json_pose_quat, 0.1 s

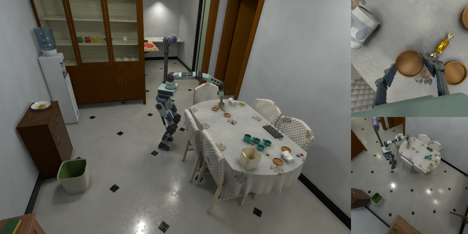R 731 138 821, 21 0 -98, -1 -100 -1, 86. Base. Camera 562 -2217 2031, -16 82 -55, 97 23 6
{"arm": {"position": [0.731, 0.138, 0.821], "rotation": [0.003, -0.994, 0.007, -0.106], "gripper": 0.086}, "base": [0.000, 0.000, 0.000]}

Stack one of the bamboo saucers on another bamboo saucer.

{"arm": {"position": [0.707, 0.096, 0.847], "rotation": [0.003, -0.995, 0.007, -0.103], "gripper": 0.080}}
